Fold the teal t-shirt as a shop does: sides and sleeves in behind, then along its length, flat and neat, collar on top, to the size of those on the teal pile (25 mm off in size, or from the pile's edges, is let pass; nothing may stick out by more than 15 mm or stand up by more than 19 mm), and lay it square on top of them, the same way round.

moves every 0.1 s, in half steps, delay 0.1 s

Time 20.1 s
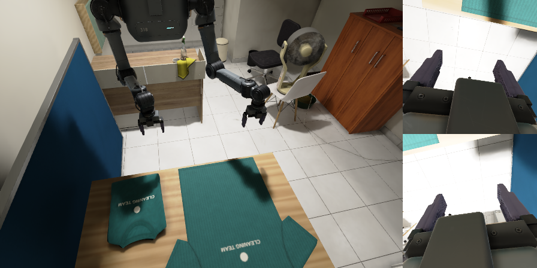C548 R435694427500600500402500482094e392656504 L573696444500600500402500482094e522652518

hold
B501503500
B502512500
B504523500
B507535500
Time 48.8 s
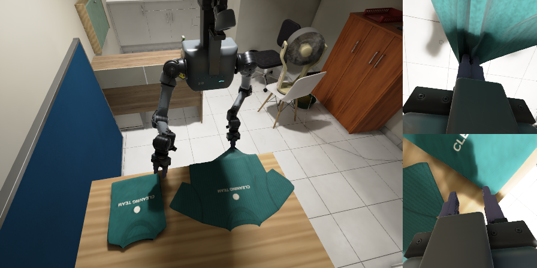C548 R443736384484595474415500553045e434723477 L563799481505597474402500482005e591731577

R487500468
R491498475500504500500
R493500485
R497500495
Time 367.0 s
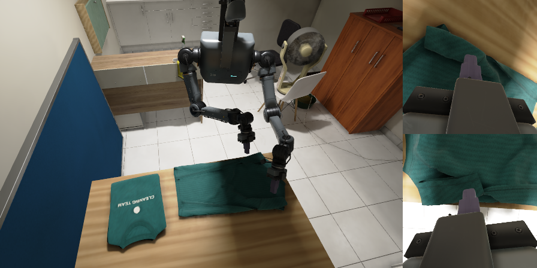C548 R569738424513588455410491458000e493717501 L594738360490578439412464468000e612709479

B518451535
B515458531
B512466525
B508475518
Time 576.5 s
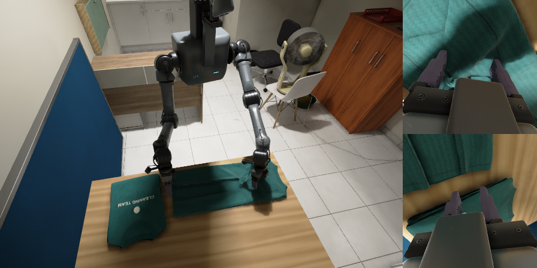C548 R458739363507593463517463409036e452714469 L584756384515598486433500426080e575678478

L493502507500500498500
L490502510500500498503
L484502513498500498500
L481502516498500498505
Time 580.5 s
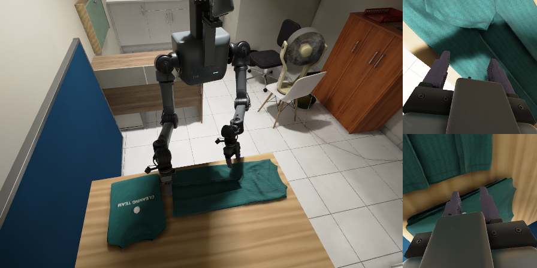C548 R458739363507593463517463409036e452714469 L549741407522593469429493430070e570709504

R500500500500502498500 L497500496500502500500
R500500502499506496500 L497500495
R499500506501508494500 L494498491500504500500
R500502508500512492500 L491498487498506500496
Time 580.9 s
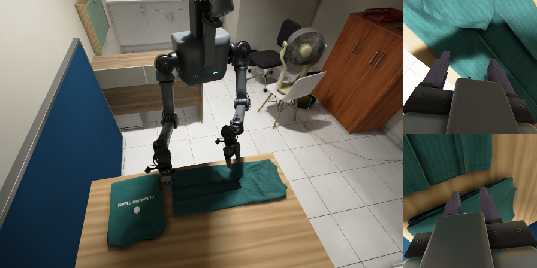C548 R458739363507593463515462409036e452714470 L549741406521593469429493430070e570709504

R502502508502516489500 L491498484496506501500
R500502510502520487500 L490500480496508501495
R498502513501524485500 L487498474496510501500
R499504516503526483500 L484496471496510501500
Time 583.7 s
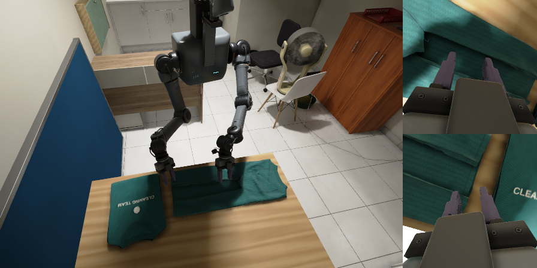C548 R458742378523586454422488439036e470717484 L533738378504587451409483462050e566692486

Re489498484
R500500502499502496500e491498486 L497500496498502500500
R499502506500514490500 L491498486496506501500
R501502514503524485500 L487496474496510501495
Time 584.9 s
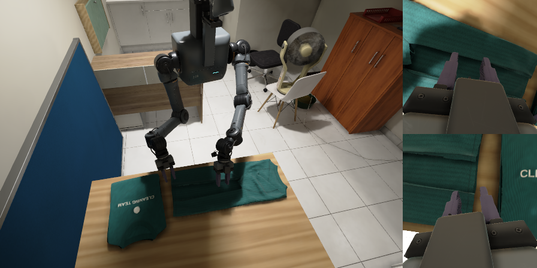C548 R458743382524583450409501458036e466718484 L529738371499585448406481472042e564686482

R501504514503524483500e503506526 L485498475496510501500
R500502512501522485500 L487496476496510501500
R500500510502518489500 L488498482496508501500
R500502508502514491500 L491500487498504500497
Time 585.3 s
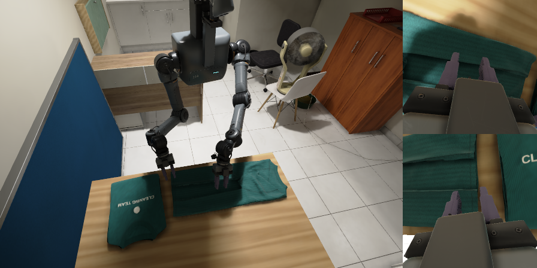C548 R458743384525581446404512474036e465720490 L526737366494584446404480479039e561681479

R499502504501510494500 L496500489498502500500
R499500504499506496500 L496498491498502500500
R500500502 L497500496500502500500
hold
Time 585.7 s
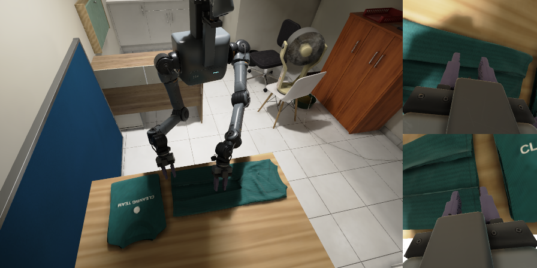C548 R458743386524580445403517482036e466720493 L524737364493583445404479482036e558678477

hold
hold
L502500502
R502500500 L504500501
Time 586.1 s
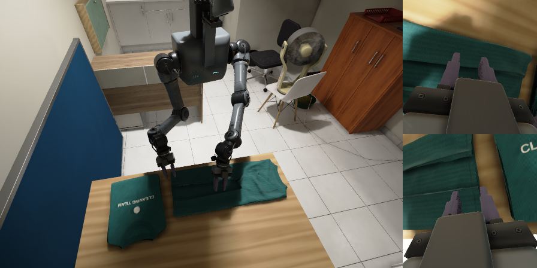C548 R458743386524580445403517482036e466720493 L524737364492583445404479482036e558678477

R506500501 L506500501 B500499498
R508500500500498500500 L511500502500498500500 B500499497
R510500498 L513500503 B500499495
R518500498500498498500 L517500505500498500500 B500498494
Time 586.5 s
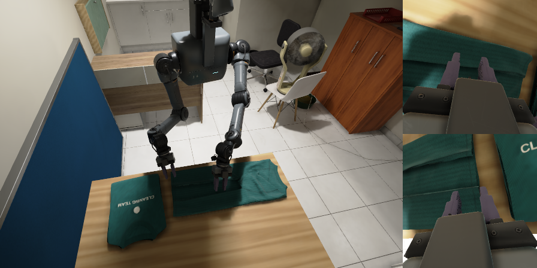C548 R458743386524580445403517482036e466721493 L524737364492583445404479482036e559679477

R522500500500498500500 L522500506500498500500 B501497493
R522500498500496500500 L526500505500496500500 B501497492
R524500497500496500500 L530500506500496500500 B501497490
R532498498500496500500 L532500508500496500500 B500496489
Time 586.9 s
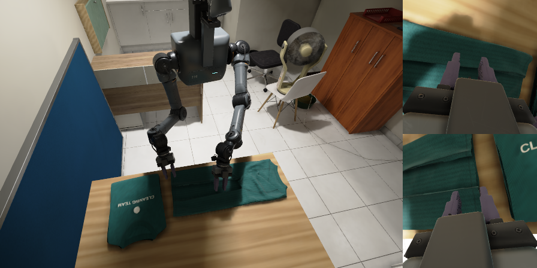C548 R458743386524580445403517482036e463721495 L524737364492583445404479482036e560682477

R535500499500494500500 L539502510500494500500 B500496488
R536500499500494500500 L539500510500494500500 B501495487
R540500498500494500500 L543502512500496500500 B501495486
R542500496500494500500 L547500509500494500500e535514511 B501495485
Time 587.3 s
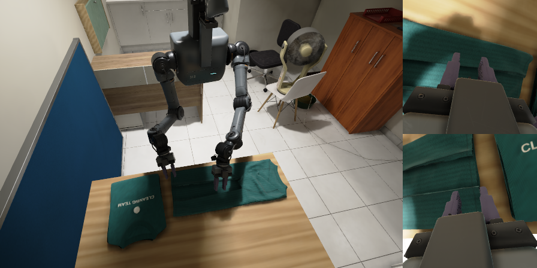C548 R458743386524580445403517482036e458721496 L524737364493583445404480482036e562686476

R544500497500494500500 L549500512500492500500 B501494484
R549500498500492500500 L554500514500494500500 B501494482
R551500498500492500500 L554500514500494500500 B501494481
R553502497500492498500 L558500515500492500500 B501493481
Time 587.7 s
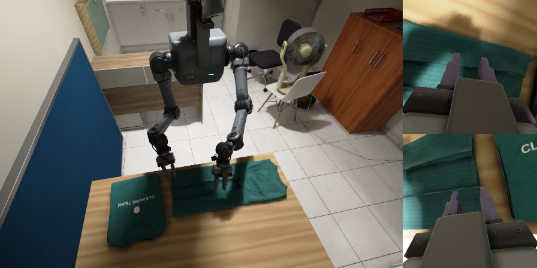C548 R458743386524580445403517482036e452722498 L524737364492583445404479483036e565690475

R555500497500492498500 L562500514500492500500 B501493481
R558498494500492500500 L562500514500492500500 B500493480
R560500494500492500500 L564500513500492500500 B500493479
R560502496500492500500 L566502515500492500500 B500492478
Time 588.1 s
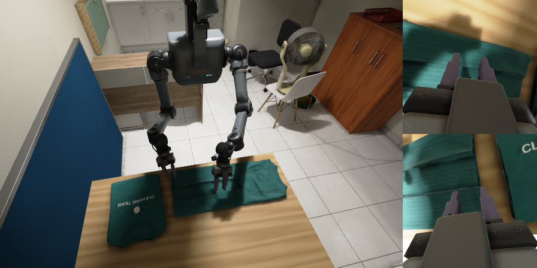C548 R458743386525580445403517482036e445722499 L525737364492583444404479482036e565694474

R562500495500492500500 L568500515500490500500 B500492477
R562500493500490500500 L570500514500490500500e537512521 B500492477
R564500495500490500500 L573500516500490500500e539510521 B500492477
R568500494500490500500 L575502517500490500500 B501491476
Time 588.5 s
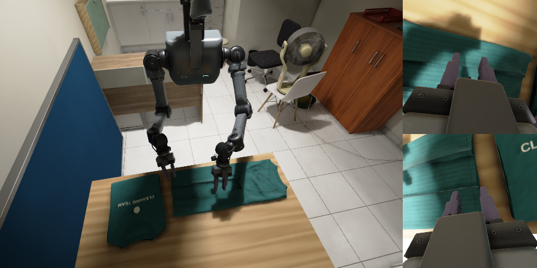C548 R458743386524580445403517482036e437722500 L524737364492583444404479482036e565698473

R567500497500490500500 L571502518500492500500 B501491476
R564498495500490500500 L571500518500492500500 B501492476
R567500497500490498500 L573500518500490500500 B501492476
R569500498500490498500 L577502519502490500500 B501491476
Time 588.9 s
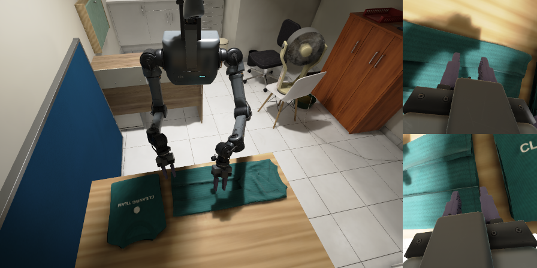C548 R458743386524580445403517482036e431721500 L524737364492583444404479483036e565701472

R567500499500490500500 L573500518502490500500 B501491476
R565500497500490500500 L571500518500490500500 B501492476
R567500497500492500500 L571500520500490500500e534508526 B501492476
R569500498500492500500 L575500519500490500500 B501492476
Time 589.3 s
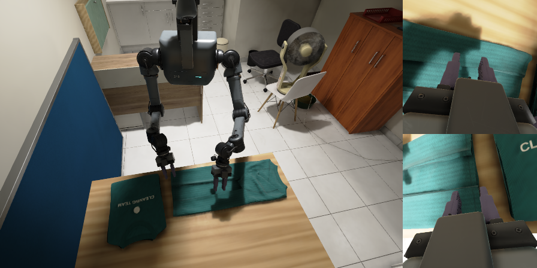C548 R457743386524580445403518482036e426720501 L524737364492583445404479482036e563704471

R563500497500490500500 L571500518500492500500 B501492476
R561500498500490500500 L567502519500492500500 B502492477
R561500500500490500500 L567500519500490500500 B502492478
R561500498500492500500 L567498519500490500500 B501492478
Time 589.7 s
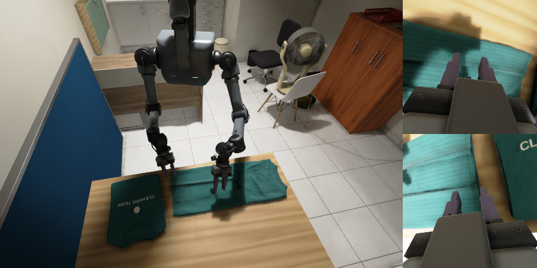C548 R457743386524580445403517482036e421718501 L524737364492583445404479483036e562706471

R559500498500492500500 L565500517500492500500 B501492479
R555500499500492500500 L561502518500492500500 B501493479
R553498497498492500500 L558500515500492500500 B501493480
R553500497500492500500 L560500512500492500500 B501493481
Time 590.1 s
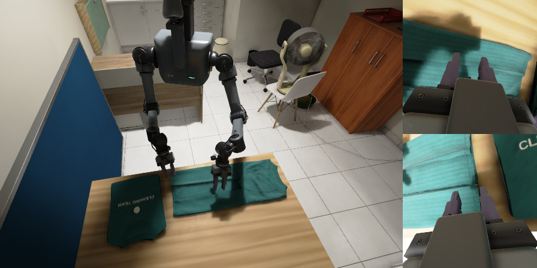C548 R457743387524580445403517483036e418717501 L523737365492583444404479483036e559708470

R551502498500492500500 L556500513500492500500e526500515 B501494482
R548500496500492500500 L552500514502494500500 B501494483
R546500497500494498500 L549500512502494500500 B501494484
R542500496500494498500 L545500511500494500500 B500495485
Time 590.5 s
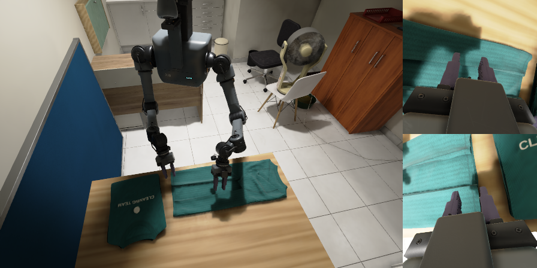C548 R457743387524580445403517482036e416715501 L524737364492583445404479483036e558708469

R536500499500494500500 L543500510500494500500 B500495485
R536500499 L541500510500494500500 B501495486
R532498498500496500500 L536500507500494500500 B501496488
R528500496500494500500 L532500506 B501496490
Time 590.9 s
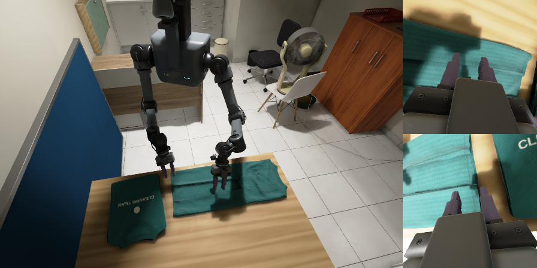C548 R457743387524580444403517483036e415714501 L523737364492583445404479483036e556709469

R528500498 L530500508500498498500 B501497491
R522500500500498500500 L526500507500496500500 B500497491
R520500498500498500500 L521500504500496500500 B500497492
R516500499500498500500 L515502505 B500498494
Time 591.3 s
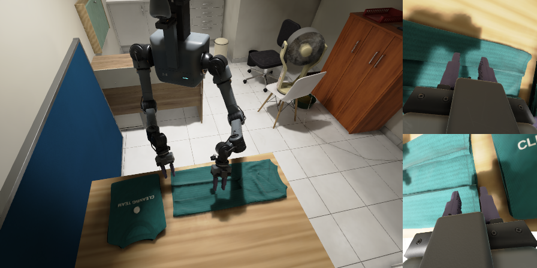C548 R456743387524580445403517483036e414712501 L523737364492583445404479483036e555709469

R512500500500498500500 L513500503500498500500 B500499496
R508500500500498500500 L511498502 B500499497
R506500499 L506500501
hold
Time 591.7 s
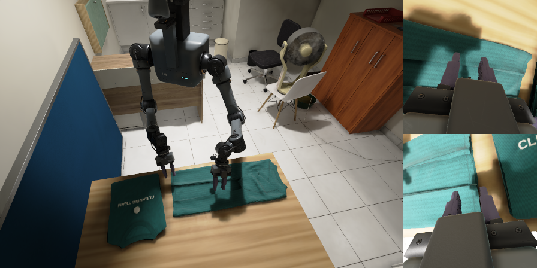C548 R457743387524580445403517483036e414712502 L523737364492583445404479483036e555709469

R500500500
hold
hold
hold
R500502502502500502500
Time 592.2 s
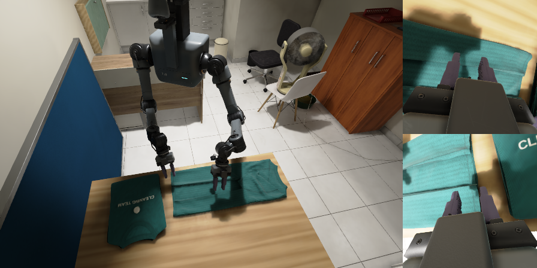C548 R457743387524580445403517483036e414712501 L523737364492583445404479483036e555709469

R501506506504498501500e497496495
R502510508509498502500e498494490
R500516510513498503500e503492485
R503518514517496505500e507488482
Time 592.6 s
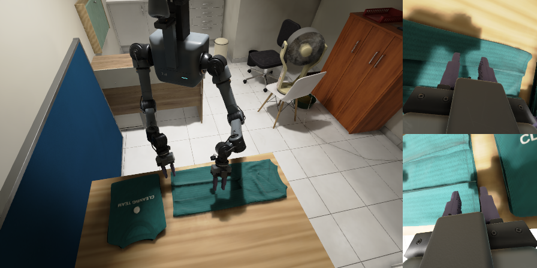C548 R457745388523583449403517483036e414711500 L523737364492583445404479483036e555709469

R503520516520496506500e508484478
R503520514520496506500e507482474
R500522512520496506500e507478472
R498524511520498506500e506474470
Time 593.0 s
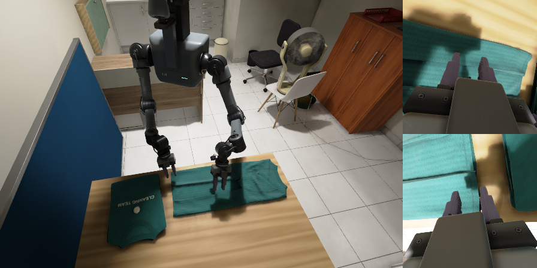C548 R457750392521590462403515482036e415708496 L523737364492583445404479483036e555709469

R500524508519498504500e506472468
R501524506515496503500e506476470
R499522504513496503500e503478477
R499524504511498504500e502480479
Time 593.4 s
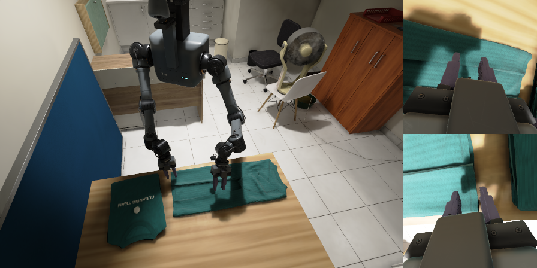C548 R458755393519595475403514482036e416702489 L523737364492583445404479483036e555709469

R501524504509500502500e499486484
R498522502506500501500e500490488
R498520502e500492492
R500514500502500502500e501492494
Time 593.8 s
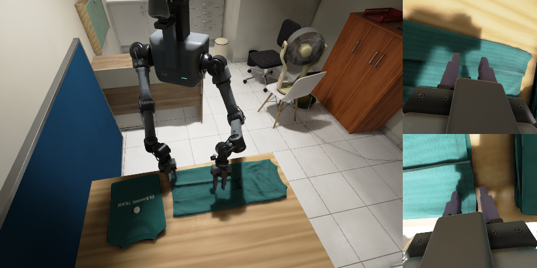C548 R457760394517597481403514482036e416699485 L523737364492583445404479483036e555709469

R500510500502500502496
R502504500502500500500
R504504499502500498495
R504504501
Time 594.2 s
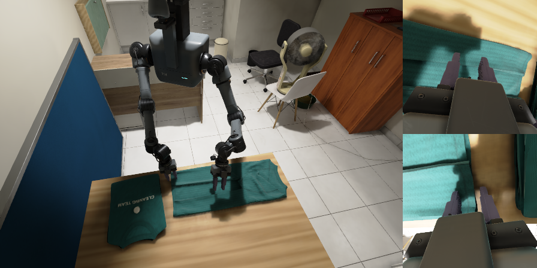C548 R457761394517597482403514482036e416697484 L523737364492583445404479483036e555709469

R506504501
R506504501498500500495
R509504502
R507502503500500498495
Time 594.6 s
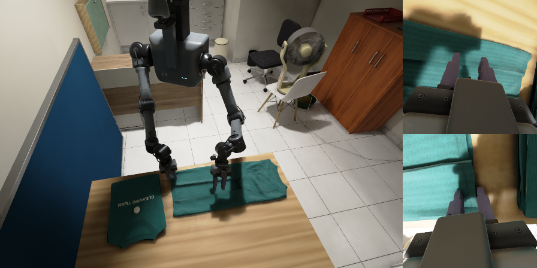C548 R458762394516597482402513482027e417697484 L523737364492583445404479483036e555709469

R509502502
R506502501500500500495
R504502501
R504502501500500500495
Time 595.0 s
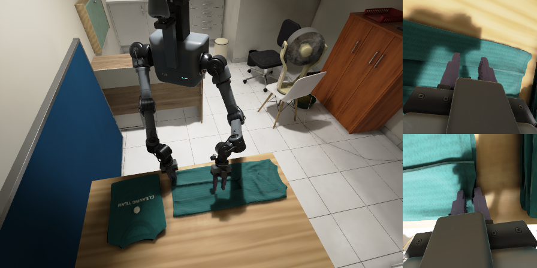C548 R459762394517597482403513482017e417697484 L523737364492583445404479483036e555709469

hold
R502504502500500500496
R505504503
R505504503500500500497e497494495
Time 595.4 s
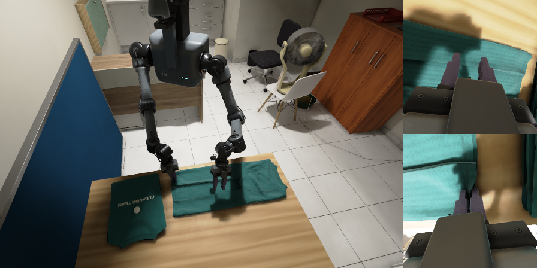C548 R460762394517597482403514482009e417697484 L523737364492583445404479483036e555709469

R505504503e494492491
R502504502
R503504504
R503504504502500500497
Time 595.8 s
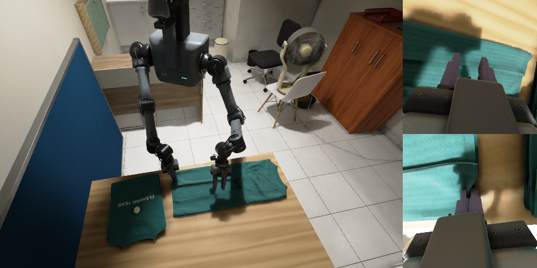C548 R461761394517597482403514482005e417696483 L523737364492583445404479483036e555709469

hold
R500504502
hold
hold
R500504502500500500505
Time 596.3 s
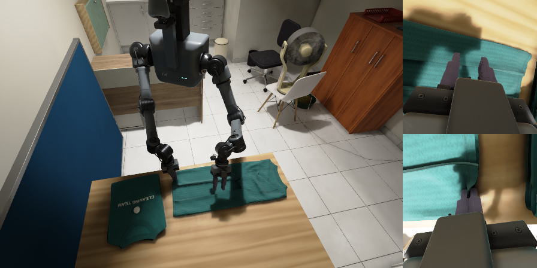C548 R461761394517597482403514482004e417696483 L523737364492583445404479483036e555709469

hold
hold
hold
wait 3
R500502502499500496500
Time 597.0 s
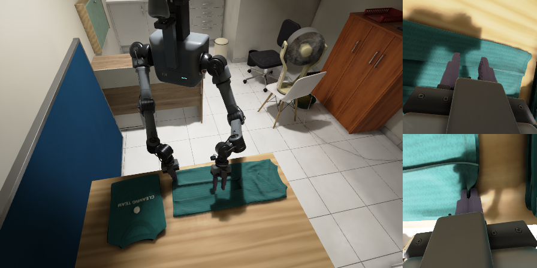C548 R461762394517597482403514482004e417696483 L523737364492583445404479483036e555709469

R502500502496502493500
R503498504495502485500
R505496503494502479500
R505494503491504477500
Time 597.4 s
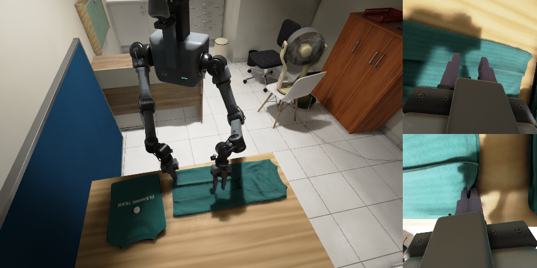C548 R462761395525594479404522483004e416699485 L523737364492583445404479483036e555709469

R507492503491506477500
R506492501491506477500
R506490501491504477500
R504492501491504477500e490516520
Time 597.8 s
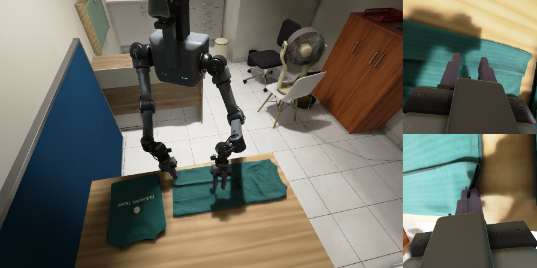C548 R463759395540587471408537484004e415704491 L523737364492583445404479483036e555709469

R504492501492504479500e482512514
R504494501494502483500e488510511
R504498501498502488500
hold
